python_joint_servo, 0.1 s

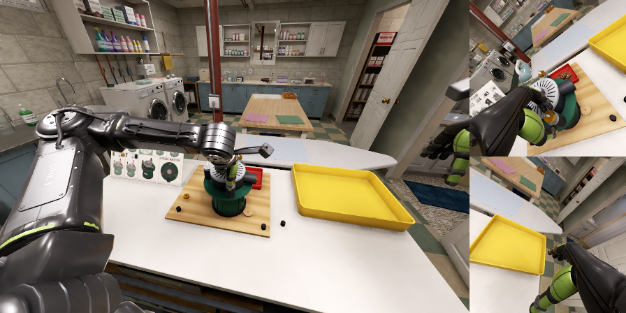R joints 118 43 -93 83 -96 81 -138, 578 -239 1209, -1 0 -100, 100 -4 -1, 96, tips 15 -12 123, 21 106 124, 4 106 125, -13 107 122, -28 104 102. L joints 120 55 -106 128 72 -90 96, 433 231 1078, -1 0 -100, -91 -42 1, 32, tips 15 -23 124, 24 -69 125, 7 -71 125, -10 -40 66, -22 -39 60. Torso joints 434. Base. Camera 102 42 1423, 74 39 -55, 47 -88 0
right.servo_j([2.064, 0.756, -1.624, 1.454, -1.678, 1.421, -2.403])
right.gripper.move(0.096)
right.move_thumb(0.015, -0.012, 0.123)
right.move_index(0.021, 0.106, 0.124)
right.move_middle(0.004, 0.106, 0.125)
right.move_ring(-0.013, 0.107, 0.122)
right.move_little(-0.028, 0.104, 0.102)
left.servo_j([2.095, 0.966, -1.856, 2.239, 1.255, -1.576, 1.675])
left.gripper.move(0.032)
left.move_thumb(0.015, -0.023, 0.124)
left.move_index(0.024, -0.069, 0.125)
left.move_middle(0.007, -0.071, 0.125)
left.move_ring(-0.010, -0.040, 0.066)
left.move_little(-0.022, -0.039, 0.060)
torso.move(0.434)
base.move(0.000, 0.000, 0.000)

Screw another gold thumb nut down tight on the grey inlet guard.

right.servo_j([2.065, 0.758, -1.623, 1.457, -1.678, 1.422, -2.402])
left.servo_j([2.114, 0.774, -1.913, 2.122, 1.397, -1.793, 2.149])
left.gripper.move(0.034)
left.move_index(0.024, -0.071, 0.125)
left.move_middle(0.007, -0.071, 0.126)
